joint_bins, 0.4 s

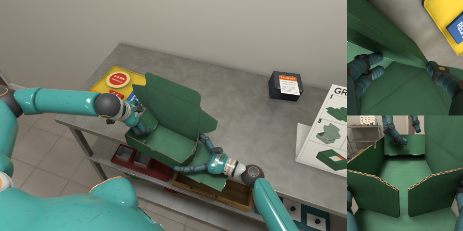R joints 28 47 -35 98 131 -44 2, 431 -67 903, 16 98 -15, 99 -15 4, 126, tips 0 -82 141, 12 78 143, -12 78 144. L joints 68 58 -60 123 51 -78 -68, 478 130 941, 51 -14 -85, 75 56 36, 62, tips 0 40 146, 12 -40 146, -12 -39 146. Torso joints 484. Base. Camera 25 -158 1633, 58 21 -79, 34 -94 0

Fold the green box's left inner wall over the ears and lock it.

128 128 128 128 128 128 128 255 128 133 129 128 125 129 128 125 128 144 116 103 130 105 108 96 121 128 128 128 128 129 129 128 128 128 128 128 128 128
